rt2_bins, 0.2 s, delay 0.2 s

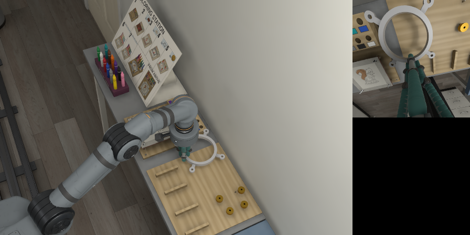R 707 162 925, 6 0 -100, 52 -85 3, 14. Base. Camera 287 -559 2295, 27 52 -81, 91 -41 4

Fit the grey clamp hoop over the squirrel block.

0 109 161 134 129 131 128 254 128 128 128
